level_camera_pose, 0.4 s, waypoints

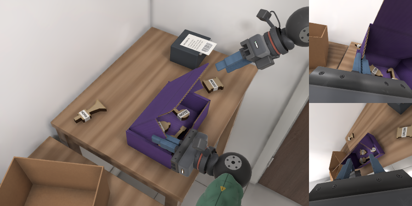R 193 535 583, -74 67 9, 61 60 52, 52. L 14 662 443, -84 13 53, 53 -1 85, 2. Base. Camera 764, 1 76 65, 100 -1 0
R548634396426567509561560552052 L503666361416513553553499585002 B500500500

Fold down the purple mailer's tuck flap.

R530618391435575492576565495052 L503666361416512553553499585000
